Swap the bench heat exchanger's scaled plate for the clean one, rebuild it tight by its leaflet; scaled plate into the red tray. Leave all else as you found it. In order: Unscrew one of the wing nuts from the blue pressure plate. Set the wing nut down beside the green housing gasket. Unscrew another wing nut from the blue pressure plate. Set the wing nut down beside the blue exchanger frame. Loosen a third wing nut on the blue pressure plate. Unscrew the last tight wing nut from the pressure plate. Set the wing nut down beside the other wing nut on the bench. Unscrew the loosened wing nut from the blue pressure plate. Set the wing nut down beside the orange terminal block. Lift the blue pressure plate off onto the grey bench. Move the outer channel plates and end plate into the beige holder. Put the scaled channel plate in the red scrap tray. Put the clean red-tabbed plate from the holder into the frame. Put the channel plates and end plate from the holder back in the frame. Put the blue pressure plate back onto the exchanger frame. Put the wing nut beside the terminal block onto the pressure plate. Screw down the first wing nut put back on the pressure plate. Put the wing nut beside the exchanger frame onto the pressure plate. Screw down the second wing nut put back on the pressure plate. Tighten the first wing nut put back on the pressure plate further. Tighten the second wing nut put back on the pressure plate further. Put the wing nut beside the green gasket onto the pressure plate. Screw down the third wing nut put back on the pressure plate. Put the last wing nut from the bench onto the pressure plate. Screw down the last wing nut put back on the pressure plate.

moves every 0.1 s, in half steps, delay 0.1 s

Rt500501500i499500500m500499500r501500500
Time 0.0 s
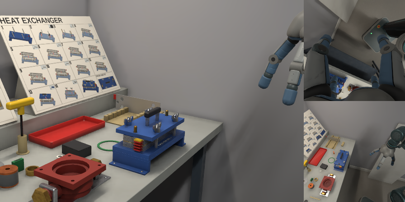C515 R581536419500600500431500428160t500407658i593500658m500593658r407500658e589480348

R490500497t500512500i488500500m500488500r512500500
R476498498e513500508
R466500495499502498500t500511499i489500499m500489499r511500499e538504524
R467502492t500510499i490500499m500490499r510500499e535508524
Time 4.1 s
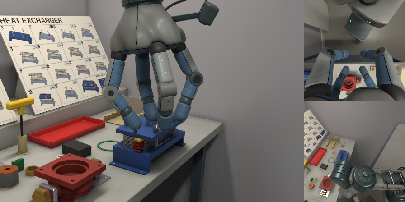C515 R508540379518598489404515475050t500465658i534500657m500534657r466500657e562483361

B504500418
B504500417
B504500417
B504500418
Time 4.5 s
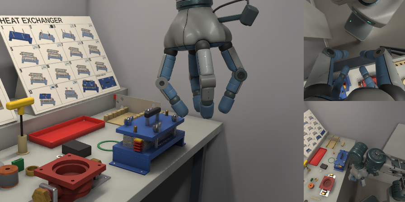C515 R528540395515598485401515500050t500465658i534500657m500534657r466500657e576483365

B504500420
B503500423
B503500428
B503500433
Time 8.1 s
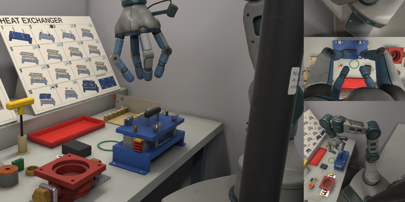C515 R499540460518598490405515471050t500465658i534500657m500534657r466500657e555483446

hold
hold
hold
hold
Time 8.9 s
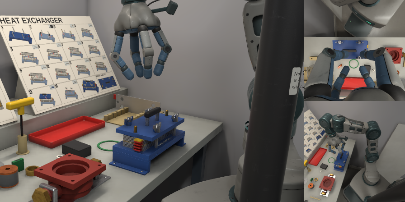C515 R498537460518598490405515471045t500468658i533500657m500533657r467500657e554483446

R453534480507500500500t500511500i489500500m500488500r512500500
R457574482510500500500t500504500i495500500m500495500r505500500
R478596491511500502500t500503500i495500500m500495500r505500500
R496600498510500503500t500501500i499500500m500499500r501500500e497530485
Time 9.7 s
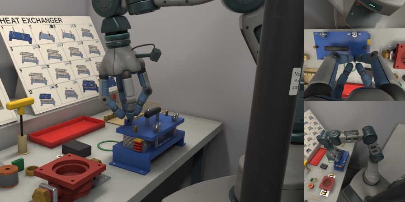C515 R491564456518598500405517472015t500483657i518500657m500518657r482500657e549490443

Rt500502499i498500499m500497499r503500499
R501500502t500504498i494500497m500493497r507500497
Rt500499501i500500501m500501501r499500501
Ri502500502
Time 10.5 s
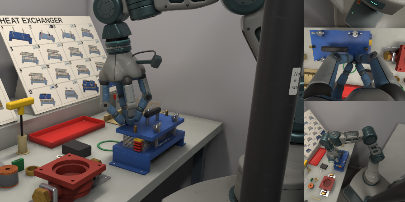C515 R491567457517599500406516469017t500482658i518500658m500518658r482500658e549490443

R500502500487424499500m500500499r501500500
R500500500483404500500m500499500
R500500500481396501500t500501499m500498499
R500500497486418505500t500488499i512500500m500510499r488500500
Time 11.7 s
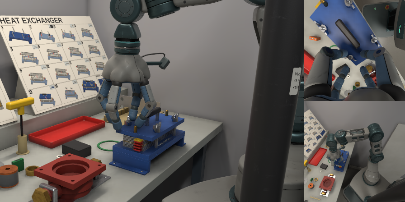C515 R488567453500600500462500408057t500461658i536500658m500537658r464500658e558485442

R464500467
R488500459501500502500t500505500
R510500463t500505499
R528502474t500506499
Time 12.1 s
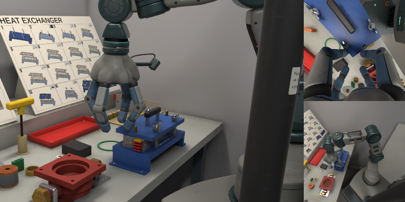C515 R483567446500600500462500408055t500462658i536500658m500536658r464500658e553487441

R545502490
R549502509
R541502529t500499500
R519500543t500496501
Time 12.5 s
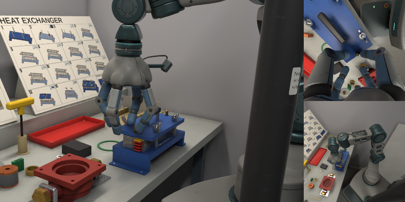C515 R491567445499600501462500407047t500470656i536500658m500536658r464500658e560485439

R493498545499502498500t500495501
R470498530t500494502
R452500508t500494501
R451500487t500495501
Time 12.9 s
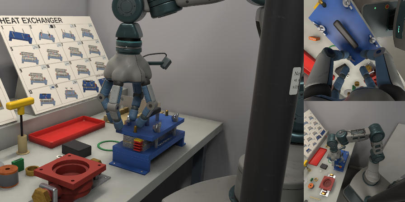C515 R489567452500600500461500408052t500465658i536500658m500536658r464500658e559485441

R462500468
R486498461
R510500460t500504499
R530502473t500506499
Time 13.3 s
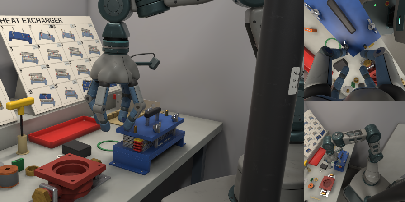C515 R483566447500600500461500408059t500458659i536500658m500536658r464500658e553486441

R547504490t500506499
R543502501t500504499
R527502503t500502500
hold
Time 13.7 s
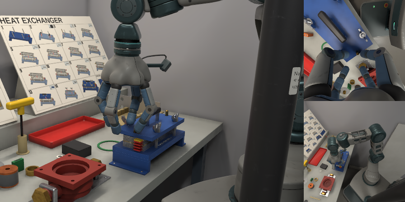C515 R490567444499600501462500407049t500468656i536500658m500536658r464500658e560484439

Rt500497501
Rt500496501
R508502511t500495501
R519502529t500494501
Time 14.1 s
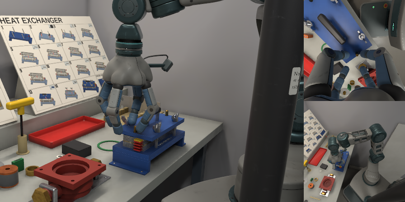C515 R490567445500600500462500408049t500468657i536500658m500536658r464500658e560484439

R512500541
R491498542t500493502
R466498528
R451498504
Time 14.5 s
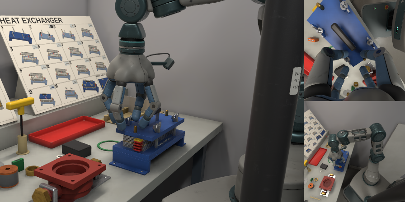C515 R490566452500600500461500408054t500463658i536500658m500536658r464500658e561484441

R453498483e460516500
R468498466
R490500460t500503499
R512500462t500505499
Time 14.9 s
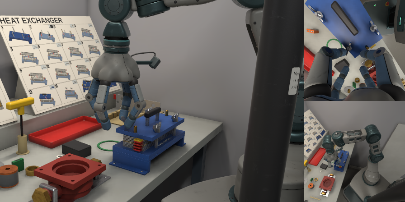C515 R483566448500600500461500408060t500457659i536500658m500536658r464500658e553487441

R531502475t500507498
R552504489t500507498
R552502509t500505499
R542502531
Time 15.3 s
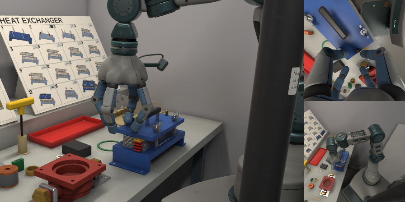C515 R489566444499600501462500407051t500466656i536500658m500536658r464500658e558485439

R518500544
R492500543t500496501
R467498526t500495502
R451498504t500495501
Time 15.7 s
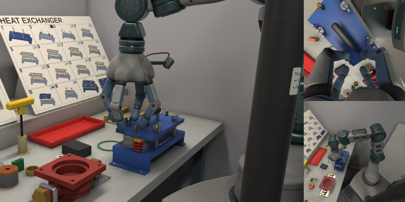C515 R490566452500600500461500408049t500468656i536500658m500536658r464500658e561485441

R451498484t500496501
R467500465t500499500
R492500459
R514500462t500504499
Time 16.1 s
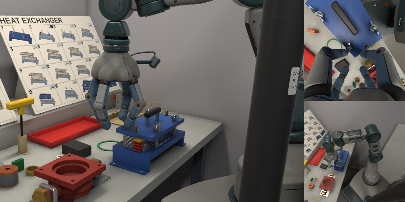C515 R483566448500600500461500408058t500459658i536500658m500536658r464500658e553486442

R531502475t500505499
R550504491t500505499
R550502511t500504499
R541502529
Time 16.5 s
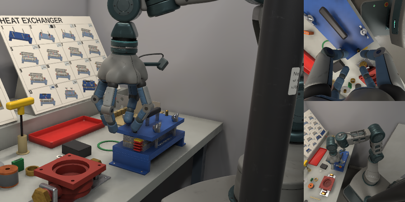C515 R489566445499600501462500407051t500466657i536500658m500536658r464500658e558485440

R515500541
R489500543t500496501
R482500536t500495502
R492500523
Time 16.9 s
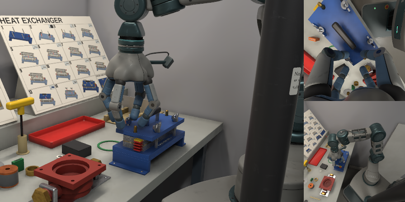C515 R490566452500600500462500408051t500466657i536500658m500536658r464500658e560484441

R505498511
hold
hold
hold
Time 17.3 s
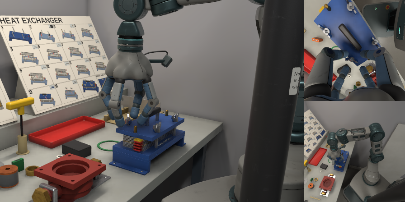C515 R490566454500600500461500408053t500464658i536500658m500536658r464500658e560485442

R501502504500512500500t500506500i494500500m500495500r505500500
R503504510500522500500t500512500i488500500m500489500r511500500
R504506512500526500500t500504499i495500499m500496499r505500499
R504506509500524500500t500507498i490500497m500490497r510500497e500508497
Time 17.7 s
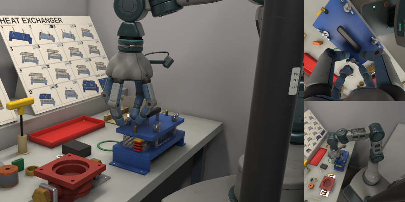C515 R490566456500600500452500412039t500472658i529500658m500530658r470500658e560485442

R504504505500516500500t500506500i494500500m500495500r505500500
R501502502t500504501i496500501m500493501r503500501
Rt500504500i498500501m500498501r502500501
Rt500503500i497500501m500496501r504500501
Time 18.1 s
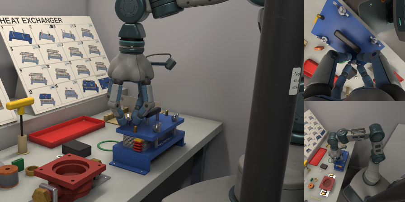C515 R491567457500600500444500417028t500477658i523500657m500523657r476500657e560486442

Rt500504499i496500499m500497499r504500499
Rt500506498i492500497m500492497r508500497
Rt500505500i495500500m500495500r505500500
hold
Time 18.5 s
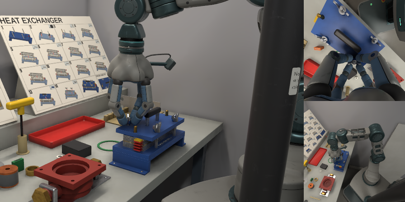C515 R491567457500600500444500417017t500482656i518500656m500518656r481500656e560486442

Rt500503501i498500501m500498501
Rt500498500i502500500m500496500r499500500
Rt500502499i496500498m500496498r504500498
Rt500505497i492500496m500492496r508500496
Rt500509496i488500494m500490494r512500494
hold
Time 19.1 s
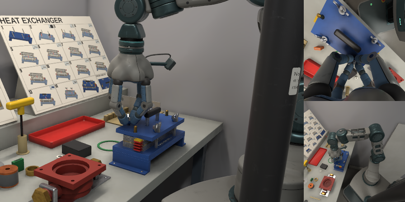C515 R491567457500600500444500417012t500484657i515500657m500515657r484500657e560486442

Ri490500495r510500495
hold
hold
R500490500
R500478500
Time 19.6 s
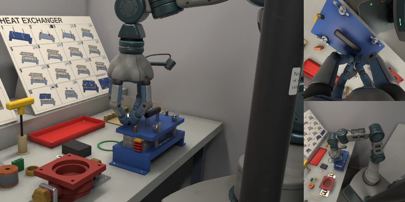C515 R491567457500600500444500417011t500485657i515500656m500515656r484500656e560486442

R500464500
R501458502
R501470502
hold
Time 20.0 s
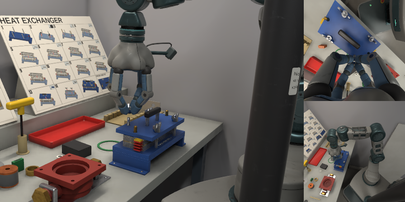C515 R491559457499600500444500417011t500485657i515500656m500515656r484500656e561485442

hold
hold
R488490521500498500500
R473482547
R457486576500496500500
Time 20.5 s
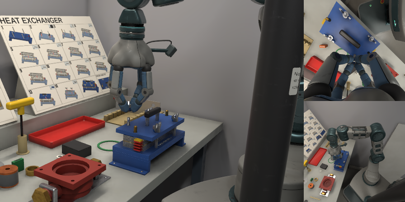C515 R490558458500600500445500417011t500485657i515500656m500515656r484500656e560485443

R447496593500494500500
R443510599500494500500
R445526595500496500500
R457560574500496500500e442538543
